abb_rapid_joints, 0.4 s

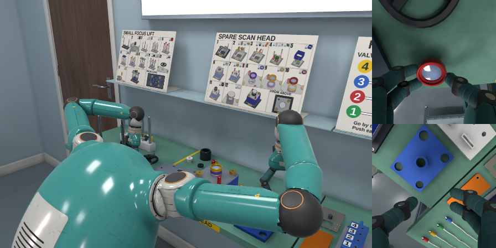R joints 127 120 -68 118 -65 106 -103, 369 -418 155, 1 0 -100, 71 -71 1, 48, tips 0 -33 145, 12 32 147, -12 32 146. L joints 121 101 -77 136 -65 92 -38, 336 280 35, -21 2 -98, -18 -98 1, 35, tips 0 24 145, 12 -31 146, -12 -25 146. Torso joints 279. Base. Camera -390 -673 651, 72 61 -34, 65 -76 0
T_ROB_R: MoveAbsJ [127.4,120.0,-67.9,118.4,-64.6,106.4,-103.0], vmax, fine, tool0;
T_ROB_R: g_MoveTo 47.6;
T_ROB_R: Set_thumb [0.0,-33.0,145.1];
T_ROB_R: Set_index [11.5,31.7,146.5];
T_ROB_R: Set_middle [-11.5,31.8,146.5];
T_ROB_L: MoveAbsJ [120.7,100.6,-76.5,136.0,-65.2,92.1,-37.8], vmax, fine, tool0;
T_ROB_L: g_MoveTo 34.7;
T_ROB_L: Set_thumb [0.0,23.8,144.9];
T_ROB_L: Set_index [11.5,-30.9,146.1];
T_ROB_L: Set_middle [-11.5,-25.0,146.2];
Set_torso [279.3];
Set_base [0.0,0.0,0.0];

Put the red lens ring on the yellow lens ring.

T_ROB_R: MoveAbsJ [133.2,119.7,-73.0,118.5,-65.4,107.3,-102.6], vmax, fine, tool0;
T_ROB_R: g_MoveTo 47.8;
T_ROB_R: Set_thumb [0.0,-33.2,145.2];
T_ROB_R: Set_middle [-11.5,31.5,146.5];
T_ROB_L: MoveAbsJ [129.4,84.9,-77.5,126.8,-54.7,90.9,-12.2], vmax, fine, tool0;
T_ROB_L: g_MoveTo 20.1;
T_ROB_L: Set_thumb [0.0,13.1,141.8];
T_ROB_L: Set_index [11.5,-23.4,144.5];
T_ROB_L: Set_middle [-11.5,-14.0,143.5];
Set_base [0.0,0.1,0.0];
